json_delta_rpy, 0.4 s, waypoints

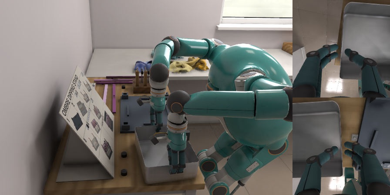R 447 220 68, 0 0 -100, 12 -99 0, 15, tips 0 -17 145, 12 16 146, -12 16 146. L 418 461 68, 0 0 -100, 12 -99 0, 16, tips 0 17 145, 12 -16 147, -12 -16 147. Base. Camera 570 1126 648, -8 -89 -44, -100 7 3

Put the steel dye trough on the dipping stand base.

{"right": {"position": {"x": 0.6, "y": 0.2, "z": -0.5}, "grip": 0.02, "thumb": {"thumb_x": 0.0, "thumb_y": 7.7, "thumb_z": 0.0}, "index": {"index_x": 0.0, "index_y": -7.4, "index_z": 0.1}, "middle": {"middle_x": 0.0, "middle_y": -7.4, "middle_z": 0.1}}, "left": {"position": {"x": 0.2, "y": -0.1, "z": 0.4}, "grip": 0.02, "thumb": {"thumb_x": 0.0, "thumb_y": -7.8, "thumb_z": 0.0}, "index": {"index_x": 0.0, "index_y": 7.4, "index_z": 0.1}, "middle": {"middle_x": 0.0, "middle_y": 7.4, "middle_z": 0.1}}}
